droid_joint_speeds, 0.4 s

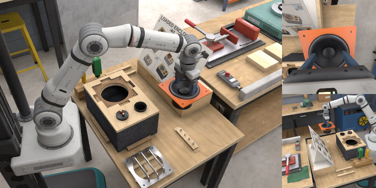R joints 2 28 78 1 72 -25, 658 -15 295, 4 2 -100, 38 -92 0, 88. Torso joints 478. Base. Camera 249 -859 1143, 17 69 -70, 98 -22 2

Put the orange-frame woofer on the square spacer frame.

[-0.20, -0.55, 0.69, -0.01, -0.14, 0.25, 0.07, 0.000, 0.000, 0.000, 0.000]
